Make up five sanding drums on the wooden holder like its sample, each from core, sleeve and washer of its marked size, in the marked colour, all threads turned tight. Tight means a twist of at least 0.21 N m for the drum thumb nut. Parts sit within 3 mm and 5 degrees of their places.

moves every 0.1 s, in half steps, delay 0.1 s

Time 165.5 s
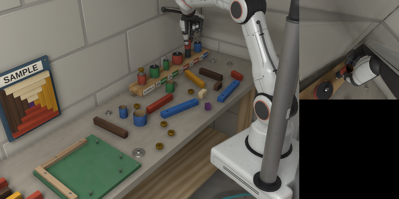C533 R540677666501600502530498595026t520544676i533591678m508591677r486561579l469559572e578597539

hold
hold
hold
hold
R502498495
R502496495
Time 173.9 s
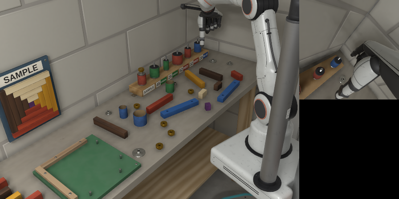C533 R562675668500600505530496595097t522486675i522647677m509562606r486557594l470556584e587593535

R506510498t500514501i500486501
R506512498t500510500i500489500
R507514497500502500500t500509500i500489500
R510516498500504500500t500510500i500490500
R510518498498504501500t500510500i500489500
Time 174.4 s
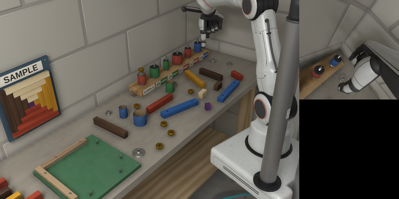C533 R564679668500600504532496595064t522507677i522623678m509562606r486557594l470556584e587593535

R510520498498504501500t500509499i500489494
R512520497500506500500t500508499i500489489
R513524499500506500500t500508495i501489480
R513526499498506501500t500509490i500496491
R514528496498508501500t501510483i501497491
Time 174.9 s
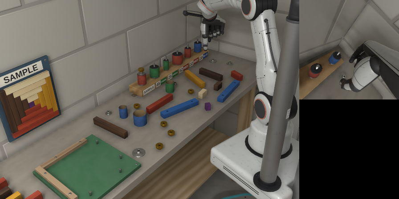C533 R567685668500600503537497593040t522522674i522603662m509562606r486557594l470556584e587594537

R514528496497508499500t500505489i501498496
R514526498497506499500t501504489
R513522499498506501500t499502500i500498500m500500499
R512522497500506500500t500506499i501495499m500500496r500501497l500500498
R510520498500504500500t500501499i500500499m499500500r499500500l500500501
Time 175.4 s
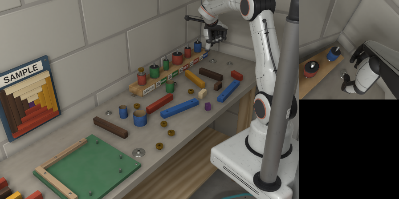C533 R571693668500600501543499590029t522531659i523600657m509562605r486557594l470556584e587595540

R510518498500504500500t501504498i501496498m500500499r500500498l500500499
R510516498500504500500t501499496i500503500m500500502r500500502l501500501
R507516497
R506512498500502500500
R506508498t500499499
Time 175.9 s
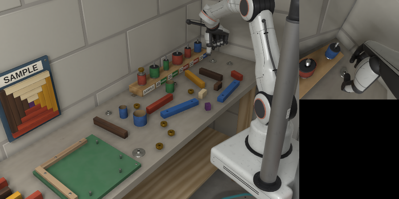C533 R573698668500600500545500589027t523533655i524600656m509562605r486557594l470556584e587596542

R504506498
R504508498
R504506498498502501500
hold
R501496497500500500500
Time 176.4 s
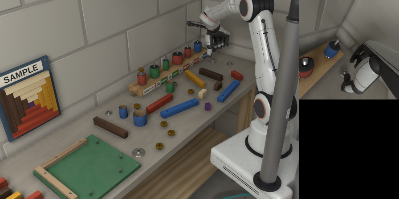C533 R574701668500600499547501588028t523532654i524601656m509562605r486557594l470556584e587597543

hold
R499498498
R500500500
R504504498
R503506497
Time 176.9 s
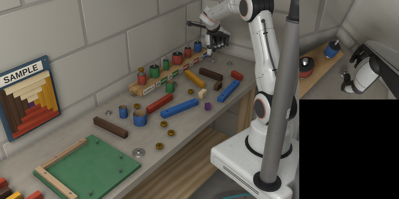C533 R574701668500600500546501589028t523532654i524601656m509562605r486557594l470556584e587597543

R503508497
R501508497
R501508497
R499508498
R502508499
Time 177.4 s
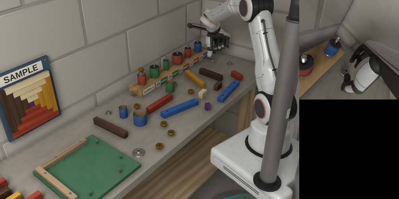C533 R574703667500600500546501589028t523532654i524601656m509562605r486557594l470556584e587598544

R502508499
R501508497
R501508497
R499508498
R499508498
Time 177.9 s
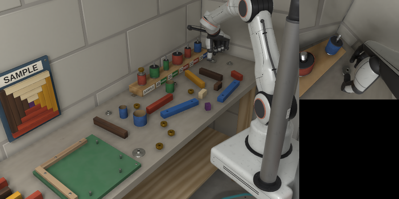C533 R574706667500600500546501589028t523532654i524601656m509562605r486557594l470556584e587598545

R499510498
R502508499
R502508499
R501508497
R501508497
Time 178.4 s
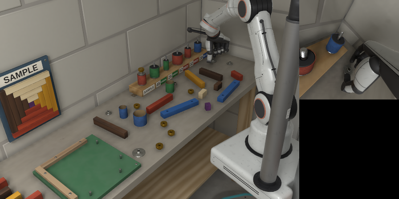C533 R574709667500600499546501589028t523532654i524601656m509562605r486557594l470556584e586599546

R499506498
R499506498
R499508498
R502508499
R501498497
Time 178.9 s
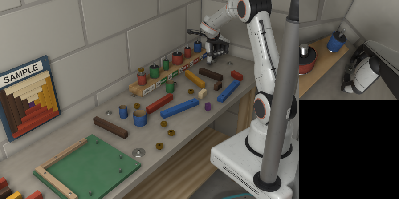C533 R574711667500600500546500589027t523532654i524600655m509562605r486557594l470556584e586600546

Ri499501501
Ri499501501
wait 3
Rt501503500i500500501
Rt501507500i501495500
hold
Ri500495500
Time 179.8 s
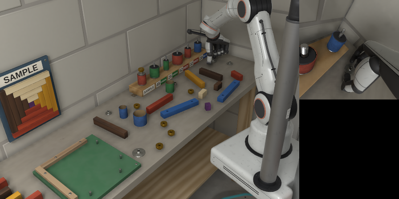C533 R574711667500600500546500589024t524535654i524600656m509562605r486557594l470556584e586599546

Rt500502500i500495500
Ri500495500
Rt500502500i500495500
Rt500499500i500499500
Rt500503498i501496498m500500497r500500497l500500498
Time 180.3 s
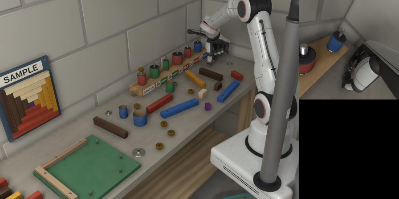C533 R574711667500600500546500589017t524539655i524593657m509562605r486557594l470556584e586599546

Rt500506497i501493497m500499495r500500496l500500496
Rt501507497r500500496l501500496
R500500500t501509497i501492497m500500495r500500496l501501496
Rm500500495r500500496l501501496
Rr500500496
